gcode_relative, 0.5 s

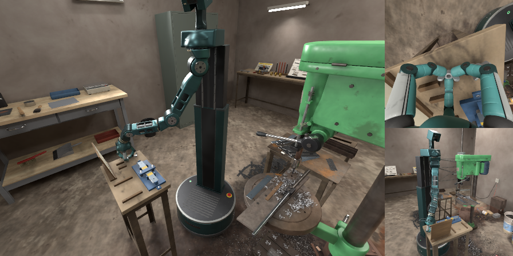R 377 -403 778, 0 0 -100, -25 97 0, 12, tips 0 -14 135, 12 7 135, -14 8 136. Base. Camera 981 446 1503, -77 -43 -47, -47 88 -4

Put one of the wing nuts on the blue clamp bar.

G91 G1 X-0.1 Y-0.2 Z46.8 A0.0 B0.0 C0.0 S0.0
